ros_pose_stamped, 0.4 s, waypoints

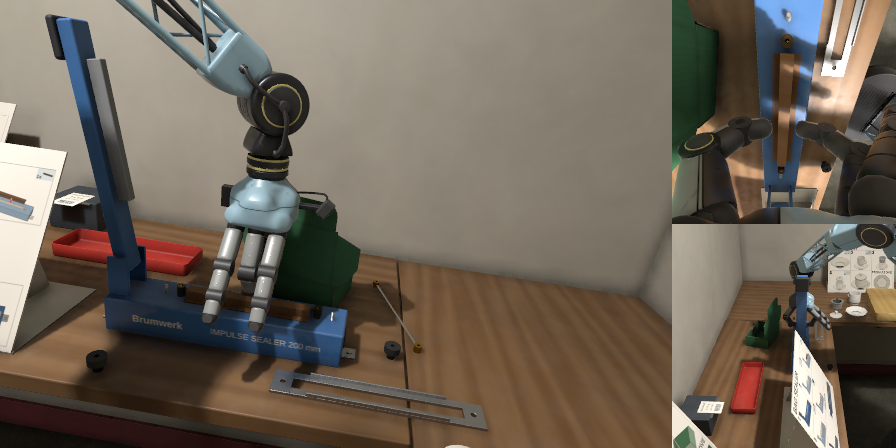R 705 -15 104, -1 0 -100, -94 -33 1, 28, tips 0 -27 158, 30 124 157, 0 24 160, -30 125 157. Camera 201 -344 437, 87 36 -34, 43 -90 12
pose: {position: {x: 0.7054, y: -0.0147, z: 0.1042}, orientation: {x: 0.815, y: -0.580, z: -0.003, w: 0.004}}
gripper: {position: 0.0279}
thumb: {thumb_x: 0.0000, thumb_y: -0.0268, thumb_z: 0.1580}
index: {index_x: 0.0303, index_y: 0.1244, index_z: 0.1570}
middle: {middle_x: 0.0000, middle_y: 0.0243, middle_z: 0.1597}
ring: {ring_x: -0.0303, ring_y: 0.1251, ring_z: 0.1565}

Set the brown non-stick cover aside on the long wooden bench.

pose: {position: {x: 0.6997, y: 0.0000, z: 0.0795}, orientation: {x: 0.815, y: -0.580, z: -0.003, w: 0.004}}
gripper: {position: 0.0278}
thumb: {thumb_x: 0.0000, thumb_y: -0.0267, thumb_z: 0.1584}
index: {index_x: 0.0303, index_y: 0.1243, index_z: 0.1572}
middle: {middle_x: 0.0000, middle_y: 0.0247, middle_z: 0.1599}
ring: {ring_x: -0.0303, ring_y: 0.1256, ring_z: 0.1567}
